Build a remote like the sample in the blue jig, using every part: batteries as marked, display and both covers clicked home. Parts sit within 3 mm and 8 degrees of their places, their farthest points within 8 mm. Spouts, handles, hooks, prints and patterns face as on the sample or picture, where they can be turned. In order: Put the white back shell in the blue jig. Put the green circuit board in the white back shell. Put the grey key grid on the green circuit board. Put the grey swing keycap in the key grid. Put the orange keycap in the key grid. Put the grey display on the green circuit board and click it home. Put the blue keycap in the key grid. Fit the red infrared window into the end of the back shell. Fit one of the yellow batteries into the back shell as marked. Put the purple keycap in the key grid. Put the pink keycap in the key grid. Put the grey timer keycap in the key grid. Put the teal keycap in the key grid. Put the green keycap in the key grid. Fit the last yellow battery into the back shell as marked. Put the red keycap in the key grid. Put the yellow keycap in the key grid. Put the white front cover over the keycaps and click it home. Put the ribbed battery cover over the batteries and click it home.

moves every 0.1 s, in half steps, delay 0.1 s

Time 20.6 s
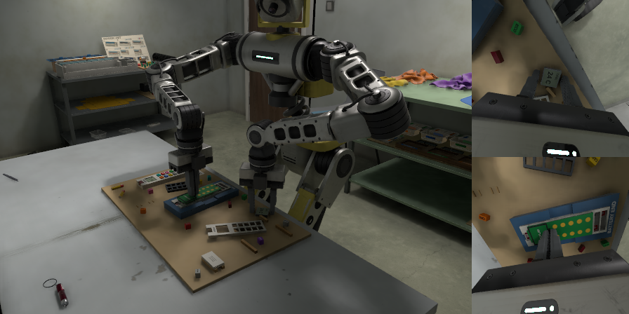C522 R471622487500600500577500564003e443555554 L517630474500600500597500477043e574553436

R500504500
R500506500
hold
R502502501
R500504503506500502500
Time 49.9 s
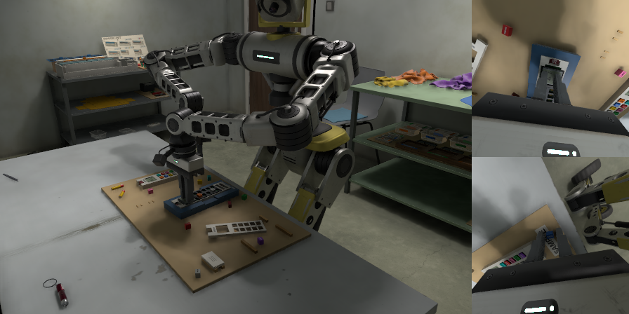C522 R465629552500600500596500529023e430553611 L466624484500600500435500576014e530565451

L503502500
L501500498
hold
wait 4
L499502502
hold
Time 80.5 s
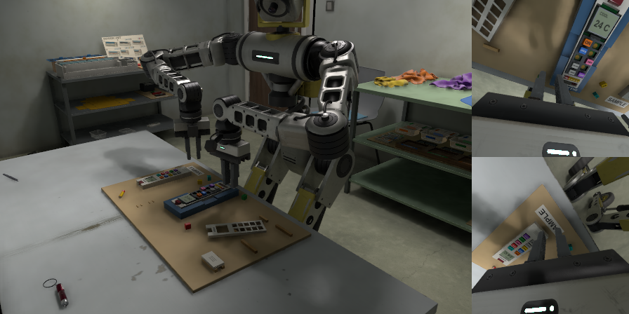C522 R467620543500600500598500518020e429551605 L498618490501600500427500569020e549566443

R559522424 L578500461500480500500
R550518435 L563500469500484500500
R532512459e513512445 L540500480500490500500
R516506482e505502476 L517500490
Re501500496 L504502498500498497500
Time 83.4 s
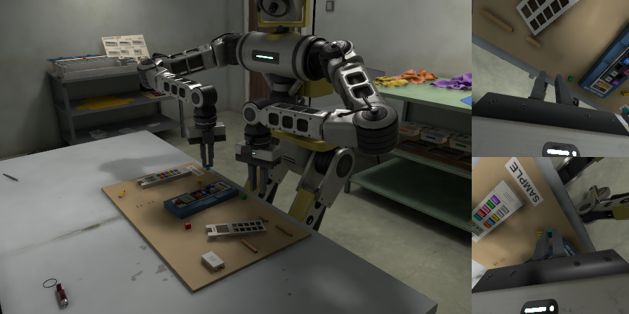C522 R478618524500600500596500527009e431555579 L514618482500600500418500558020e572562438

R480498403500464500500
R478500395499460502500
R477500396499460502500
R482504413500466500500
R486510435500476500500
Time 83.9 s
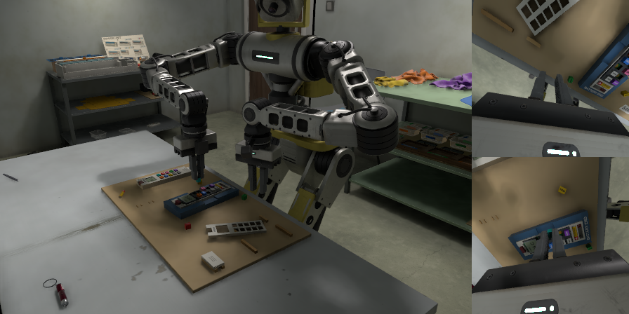C522 R472617498500600500582500557009e437553563 L514618482500600500418500558020e572562438

R492516464497486500500
R497518488
R500514500500500500500
hold
R500500500
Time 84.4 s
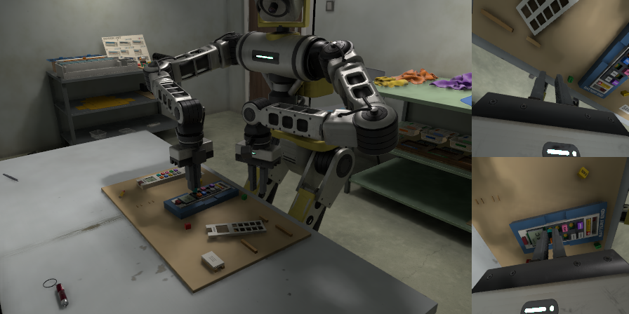C522 R471620492500600500577500564009e441554556 L514618482500600500418500558020e572562438

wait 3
R500504500
R500508500
R500514500
R500516500
R500512500
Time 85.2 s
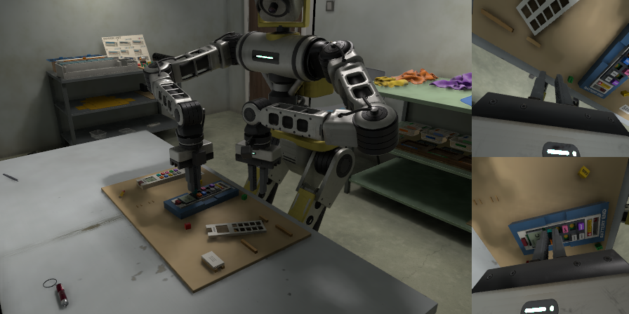C522 R471622492500600500577500564009e441555556 L514618482500600500418500558020e572562438

hold
hold
hold
R500500500500500500505
hold
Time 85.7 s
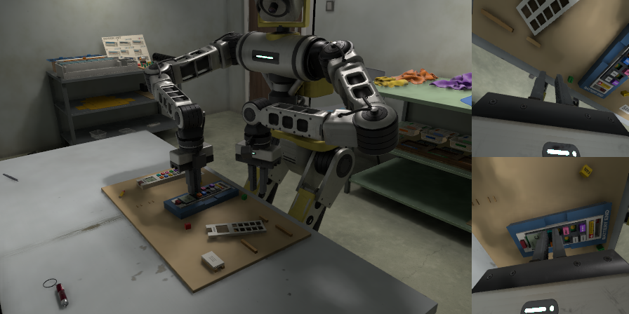C522 R471623492500600500577500564011e441556556 L514618482500600500418500558020e572562438

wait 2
R500492500
R500476500
R485470504500492500500 L491506513
R458480509500480500500 L474516535
R424492516500466500500 L460526550e431530513
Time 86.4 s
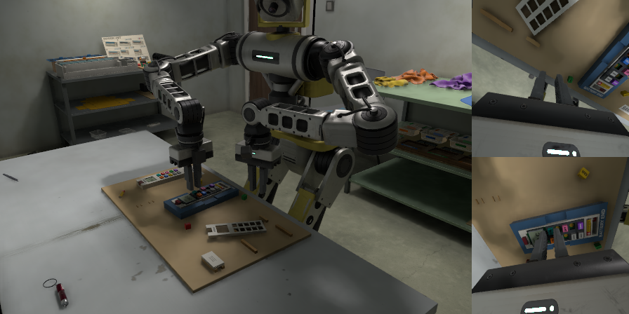C522 R470619492500600500575500566014e440553557 L514619483500600500418500558020e570563438

R396498523500454500500 L455528554
R381500527500448500500 L466520542
R377500526500444500500 L485510521
R378500527500444500500 L496502505
R378500527500444500500
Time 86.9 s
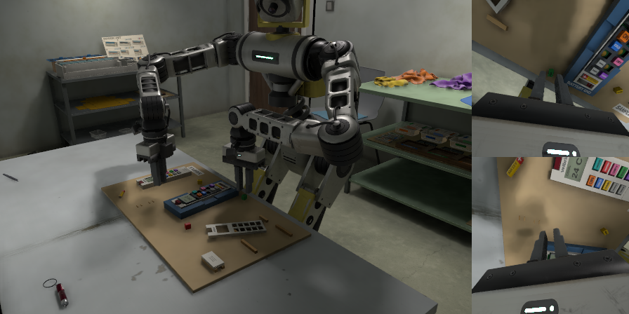C522 R443618498500600500543500590014e434551568 L505624494501600500418501558020e556570442

R389504525500448500500
R411510519500458500500
R442520512502472501500
R474530505502486501500
R496528502
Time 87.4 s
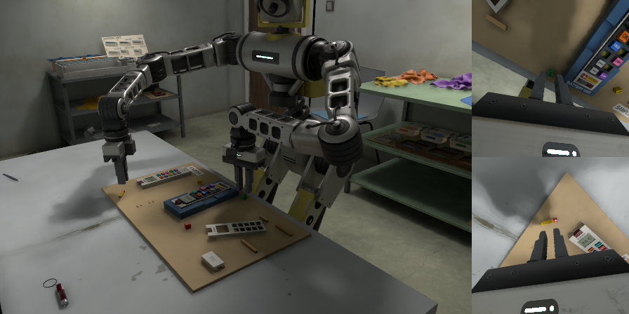C522 R417621504501600500503500600014e433552572 L505624494500600500418500558020e556570442

R501514498499500502500
R501504498
hold
hold
R500500500500500500533
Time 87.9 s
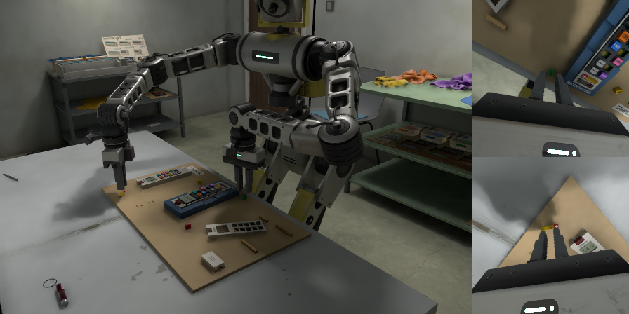C522 R417624504500600500502500600014e433553572 L505624494500600500418500558020e556570442

hold
hold
hold
R500508500 L500506500
R500522500500498500500 L500516500
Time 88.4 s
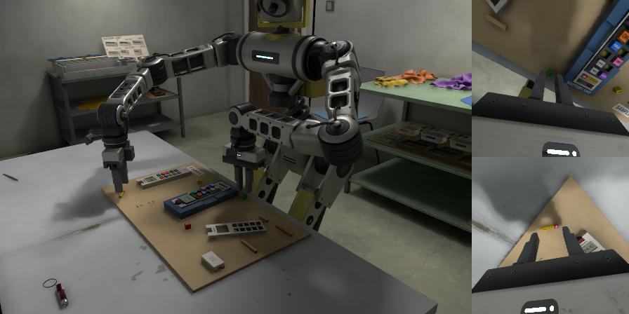C522 R417624504500600500502500600047e433553572 L505624494500600500418500558020e556570442

R501528498 L500520500
R501520498 L500518500
R500510500 L500512500
hold
R500502500 L500500500
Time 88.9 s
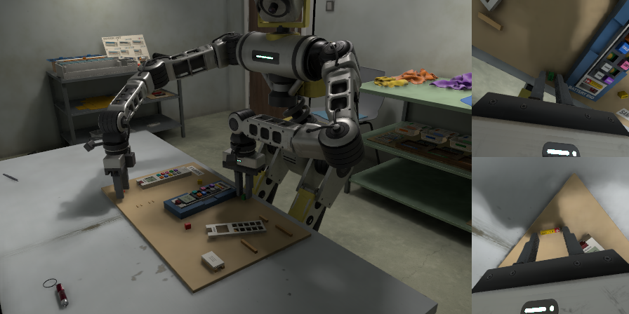C522 R417629504500600500501500600047e434555571 L505628494500600500418500558020e557572443

hold
hold
hold
L500500500500500500488
hold
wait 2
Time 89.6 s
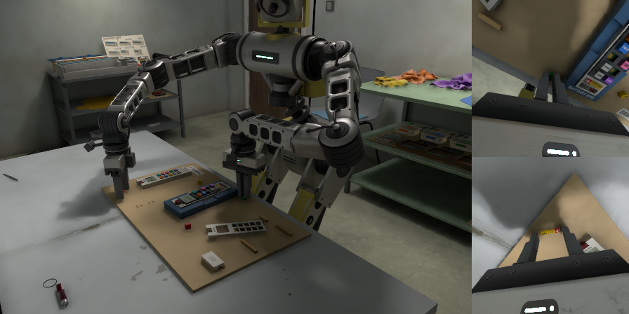C522 R417629504500600500501500600047e434555571 L505628494500600500418500558010e557572443

L500494500
L500462500
L497434500500504500500
L489442502500522500500
L478470503500546500500
L465490507500570500500
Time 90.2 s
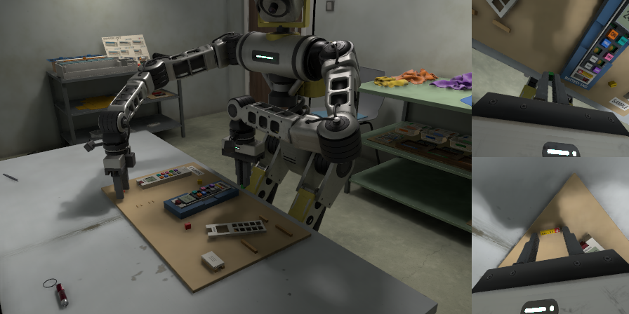C522 R417629504500600500501500600047e434555571 L504618494500600500422500563010e554568442

L457498508500588500500
L451500509500596500500
L451500509500596500500e451476509
L453500510500596500500
L453500510500598500500
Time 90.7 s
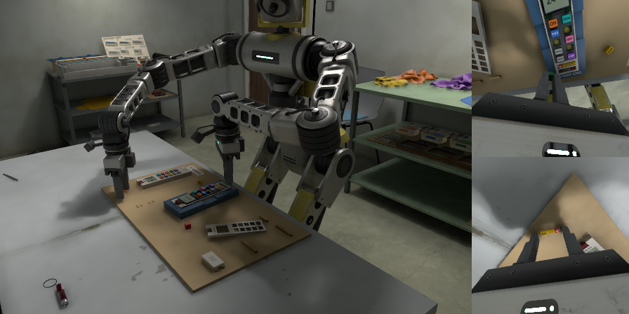C522 R417629504500600500501500600047e434555571 L493617496500600500488500599010e543563444

L453500510500598500500
L454500508500594500500
L461502506502580501500
L471508506502560501500
L483514503500534500500
